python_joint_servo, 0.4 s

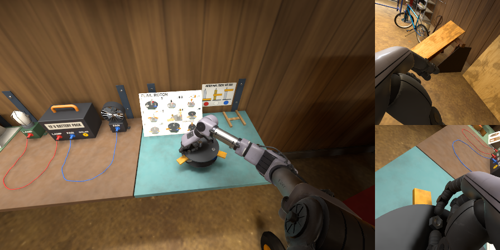R joints 8 50 84 77 -69 -50, 471 -516 122, 0 -1 -100, 75 66 -1, 13, tips 15 27 108, 23 66 110, 5 44 74, -11 40 66, -27 37 59. L joints 46 6 103 -55 -106 98, 538 459 521, 71 41 -57, 50 -87 0, 96, tips 15 12 123, 26 -105 124, 5 -106 125, -16 -106 122, -40 -102 103. Torso joints 577. Base. Head -58 45. Camera 203 -69 853, 37 -60 -71, -85 -53 0
right.servo_j([0.134, 0.880, 1.461, 1.342, -1.198, -0.880])
right.gripper.move(0.013)
right.move_thumb(0.015, 0.027, 0.108)
right.move_index(0.023, 0.066, 0.110)
right.move_middle(0.005, 0.044, 0.074)
right.move_ring(-0.011, 0.040, 0.066)
right.move_little(-0.027, 0.037, 0.059)
left.servo_j([0.801, 0.105, 1.802, -0.967, -1.850, 1.717])
left.gripper.move(0.096)
left.move_thumb(0.015, 0.012, 0.123)
left.move_index(0.026, -0.105, 0.124)
left.move_middle(0.005, -0.106, 0.125)
left.move_ring(-0.016, -0.106, 0.122)
left.move_little(-0.040, -0.102, 0.103)
torso.move(0.577)
base.move(0.000, 0.000, 0.000)
head.move(-1.016, 0.784)

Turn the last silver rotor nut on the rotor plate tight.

right.servo_j([0.495, 0.730, 1.073, 1.278, -1.724, -1.593])
right.gripper.move(0.005)
right.move_thumb(0.015, 0.032, 0.108)
right.move_index(0.022, 0.060, 0.110)
right.move_little(-0.027, 0.038, 0.059)
left.servo_j([0.798, 0.105, 1.806, -0.966, -1.851, 1.715])
